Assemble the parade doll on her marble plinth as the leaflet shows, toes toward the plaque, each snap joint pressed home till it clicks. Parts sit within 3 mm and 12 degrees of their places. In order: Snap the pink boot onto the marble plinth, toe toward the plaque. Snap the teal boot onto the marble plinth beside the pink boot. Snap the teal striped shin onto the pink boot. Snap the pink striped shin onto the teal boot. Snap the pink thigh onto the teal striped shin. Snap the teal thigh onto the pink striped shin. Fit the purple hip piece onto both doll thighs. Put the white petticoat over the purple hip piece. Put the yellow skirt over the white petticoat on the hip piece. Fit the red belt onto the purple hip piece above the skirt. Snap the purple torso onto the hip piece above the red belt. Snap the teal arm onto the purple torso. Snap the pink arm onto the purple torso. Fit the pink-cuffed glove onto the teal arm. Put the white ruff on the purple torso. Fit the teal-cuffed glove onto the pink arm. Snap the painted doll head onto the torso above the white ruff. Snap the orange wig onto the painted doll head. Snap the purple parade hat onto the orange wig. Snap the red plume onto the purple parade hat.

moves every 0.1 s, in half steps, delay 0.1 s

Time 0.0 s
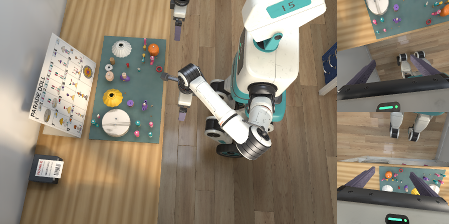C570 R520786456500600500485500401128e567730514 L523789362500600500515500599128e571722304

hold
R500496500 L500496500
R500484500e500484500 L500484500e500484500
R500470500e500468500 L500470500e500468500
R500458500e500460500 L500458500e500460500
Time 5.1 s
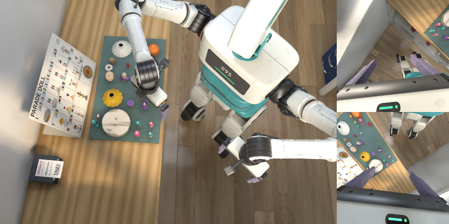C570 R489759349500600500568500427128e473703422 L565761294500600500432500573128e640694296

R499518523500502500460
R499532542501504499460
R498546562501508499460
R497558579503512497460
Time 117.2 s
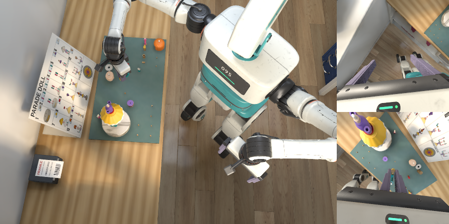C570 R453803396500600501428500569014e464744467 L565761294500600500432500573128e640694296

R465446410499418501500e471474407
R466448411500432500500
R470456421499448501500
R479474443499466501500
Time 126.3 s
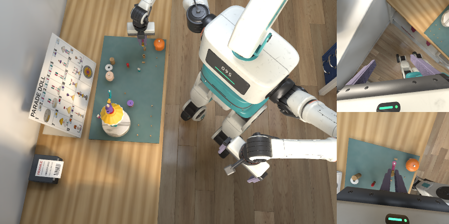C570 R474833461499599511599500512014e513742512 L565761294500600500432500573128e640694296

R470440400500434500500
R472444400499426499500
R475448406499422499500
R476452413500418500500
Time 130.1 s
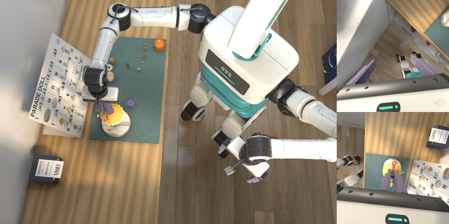C570 R443795355500599489400500507014e458741434 L565761294500600500432500573128e640695296

R500514500
R500512500
hold
hold
hold
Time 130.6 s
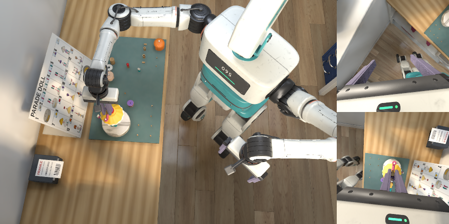C570 R443795354499599489400500507013e458742434 L565761294500600500432500573128e640694296

R500504503
R500496503
R501494501
hold
hold
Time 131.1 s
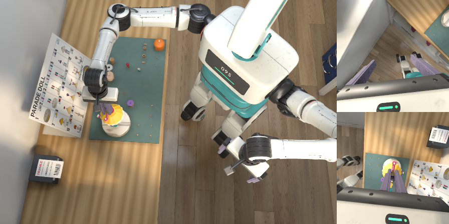C570 R443795355500599489400501507013e458741434 L565761294500600500432500573128e640695296

hold
R500498500
hold
R500498500
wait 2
R500504500
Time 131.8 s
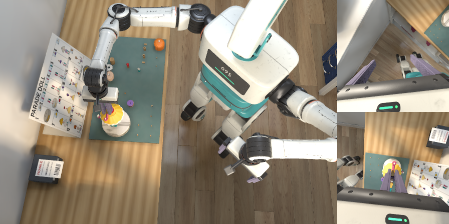C570 R443794355500599489400500507013e458741434 L565761294500600500432500573128e640695296

R500506500500500500513
R500506500
hold
hold
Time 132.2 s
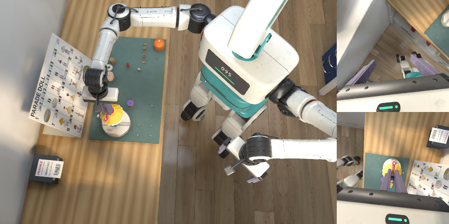C570 R443795355500599489400500507013e458742434 L565761294500600500432500573128e640695296

hold
R500500500
R500498500500500500496
R500486500
R497474503
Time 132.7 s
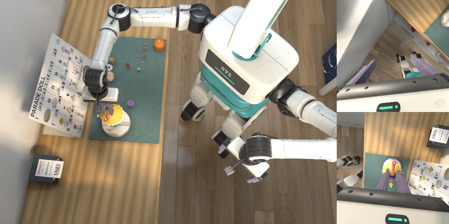C570 R443795355500599490400500507026e458741434 L565761294500600500432500573128e640695296

R481460512500496500500
R459450527499492501500
R439460540497488500500
R429482547497484500500
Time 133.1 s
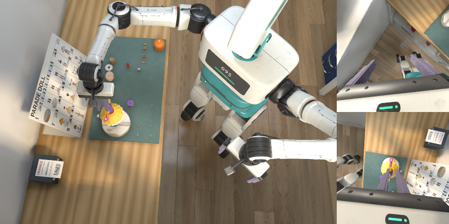C570 R436786359500599489400500503022e459738436 L565761294500600500432500573128e640695296

R436526543496480501500
R449568534494474500500
R464598523494468500500
R477612513492466500500
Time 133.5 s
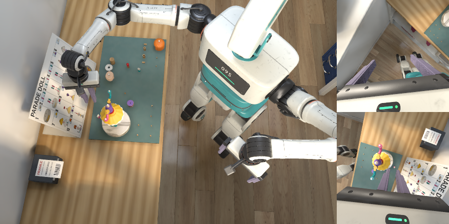C570 R423795367503599485401501485022e458744442 L565761294500600500432500573128e640695296

R486618508492468500500
R491618505494470500500
R497618503494474500500
R499616501494480500500
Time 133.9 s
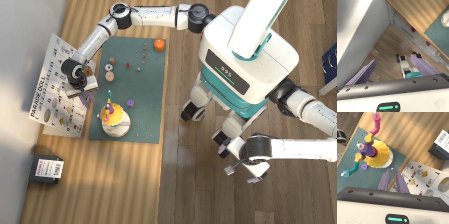C570 R421821369508598482408500461022e459755443 L565761294500600500432500573128e640695296

R499604501497488500500
R500586500500494500500
R500560500
R500536500
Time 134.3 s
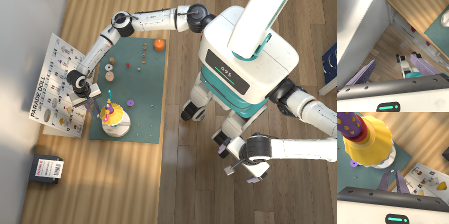C570 R421843369511598481411501454022e460763439 L565761294500600500432500573128e640695296

R500516500499500501500
R500504500
hold
hold
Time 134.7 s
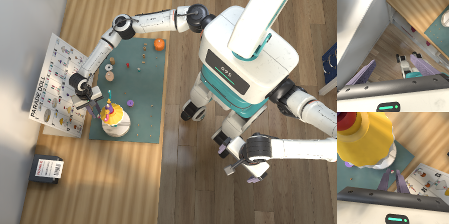C570 R420846369510597480411500454022e460764440 L565761294500600500432500573128e640695296

hold
R500508500
R500520500501502499500
R501534501
R500540500
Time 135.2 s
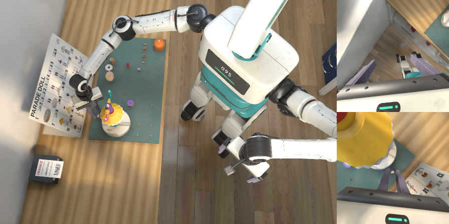C570 R421850369511598481411501454022e461766438 L565761294500600500432500573128e640695296

R500534500
R500524500499500501478
hold
R499502501
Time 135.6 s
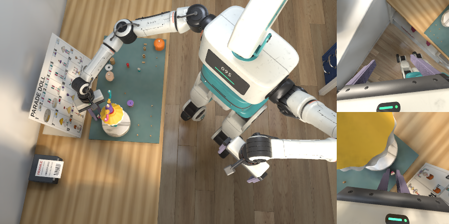C570 R421855369510597480411500454022e461768437 L565761294500600500432500573128e640695296

hold
hold
hold
R500498500
R500488500
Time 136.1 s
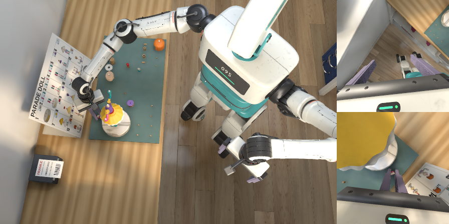C570 R420855369510597480411500454014e461768437 L565761294500600500432500573128e640695296

R500472500
R500444500e491470511
R500420500e490458515
R500398500500496497500
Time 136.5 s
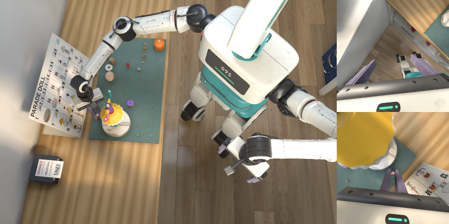C570 R420846369510597480411500454014e460762440 L565761294500600500432500573128e640694296

R503386500500490497500
R507380502500482500500
R513380505500474500500
R519382509501466499500
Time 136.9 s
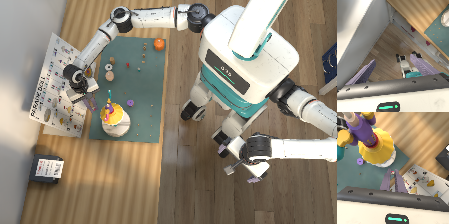C570 R421821370512597481416499446014e459752443 L565761294500600500432500573128e640694296

R529384514501462499500
R546392520501462499500
R560402526501464499500
R563420529500472500500
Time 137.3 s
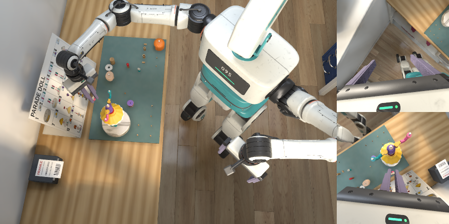C570 R430796374517598485435500424014e459744446 L565761294500600500432500573128e640694296

R558440528500482497500
R542466518500492497500
R525488509500496497500
R513498505
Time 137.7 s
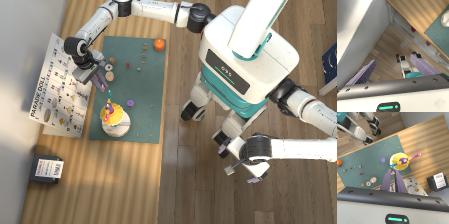C570 R440784379518598487444500417014e460742452 L565761294500600500432500573128e640694296

hold
hold
hold
hold
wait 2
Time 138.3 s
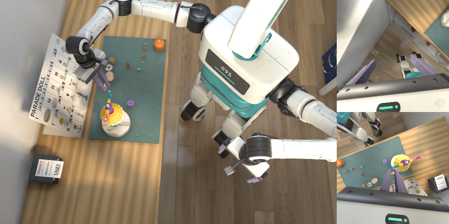C570 R441784379519597488445500417014e460742452 L565761294500600500432500573128e640694296

R510504493
R517510486
R516518488500498500500
R510522493
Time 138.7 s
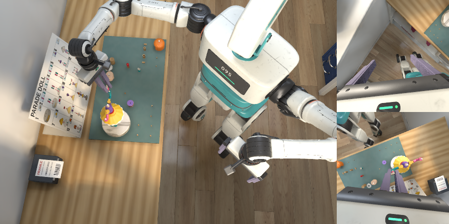C570 R444786377519597488445500416014e460743451 L565761294500600500432500573128e640694296

R503520497
R500516500
R500510500
hold
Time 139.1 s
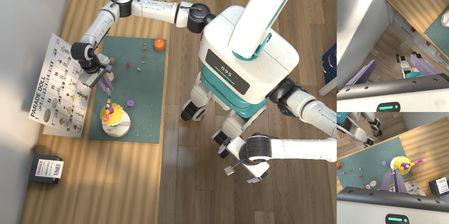C570 R445790377519597488445500416014e460744452 L565761294500600500432500573128e640694296

hold
R500500500500500500512
hold
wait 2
R500498500500500500533
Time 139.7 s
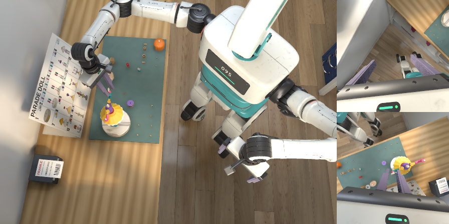C570 R445790377519597488445500416026e460744452 L565761294500600500432500573128e640694296

R500488500
R500472500
R501452501500502500500e500476494
R500440506500506500500
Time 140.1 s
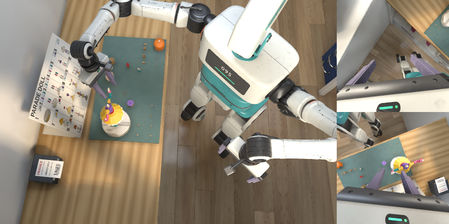C570 R445784377519597487445500417060e460741451 L565761294500600500432500573128e640694296

R493458525501510501500
R488492546500514500500
R485534563500520500500
R482566572500528500500
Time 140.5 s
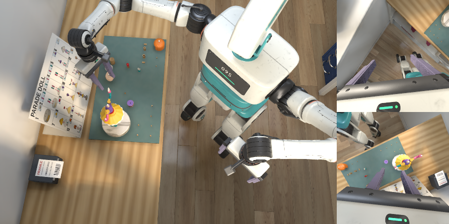C570 R442782386517597486436500423060e462741459 L565761294500600500432500573128e640695296

R480580576500540500500
R480586576500548500500
R480588576500556500500
R478588576500562500500
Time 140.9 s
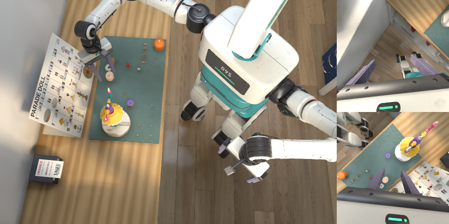C570 R438801403511597480413500451060e470746479 L565761294500600500432500573128e640695296

R478588576500564500500
R478586576500562500500
R479586577500558500500
R479588577500554500500
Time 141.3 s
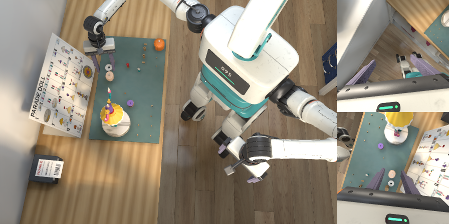C570 R433820420501597477400500497060e481746492 L565761294500600500432500573128e640695296

R479588577501546501500
R480586573501536501500
R484580562500526503500
R488570549499520501500
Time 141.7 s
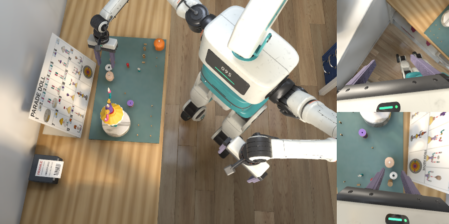C570 R429839435494597478403500526060e485745496 L565761294500600500432500573128e640695296

R493550531500512500500
R497530511
R499514501501502501500
hold
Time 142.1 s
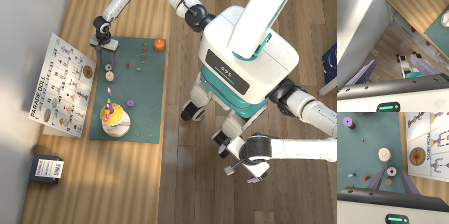C570 R427847440492597479405500532060e484746495 L565761294500600500432500573128e640694296

R501502499500500500500
hold
R500500500
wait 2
R501516499
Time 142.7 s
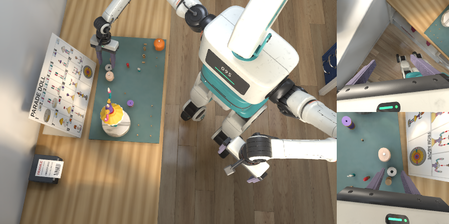C570 R428848440492597479405500532060e484746495 L565761294500600500432500573128e640694296

R504532499
R504538499
R501532499500500500460
R501518499501500499460
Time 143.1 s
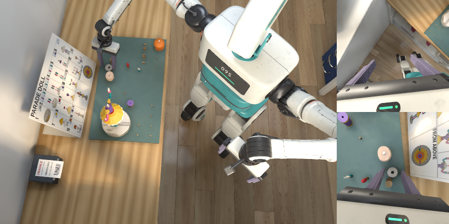C570 R428854439493597479405500532060e482747493 L565761294500600500432500573128e640694296

R499506501500500500460
hold
R501500501500500500460
R500500500500500500490
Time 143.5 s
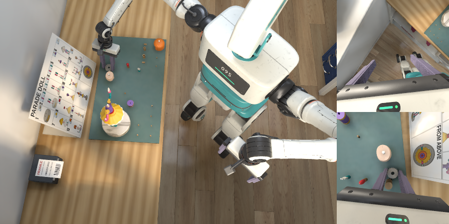C570 R428856439493597479405500532040e482748493 L565761294500600500432500573128e640694296

R500498500500500500490
R500488500500500500490
R500472500
R500446500
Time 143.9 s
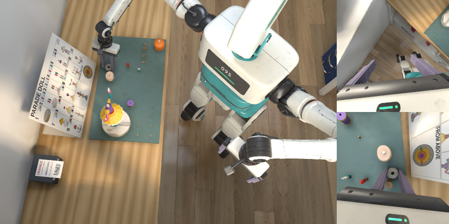C570 R428853439493597479405500532040e483747494 L565761294500600500432500573128e640694296

R500420497
R501400499e529488525
R500386497e527494524
R502380490e519496515
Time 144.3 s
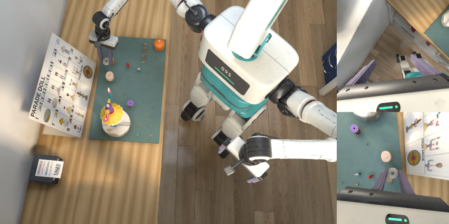C570 R428831439492597479405499532040e489744499 L565761294500600500432500573128e640695296

R502380479e507498504
R505386465
R509392448
R511406427
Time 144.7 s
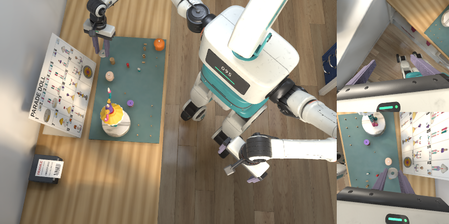C570 R430805432492597479405499532040e488744499 L565761294500600500432500573128e640694295

R513422411
R515436399
R517448392
R517452389
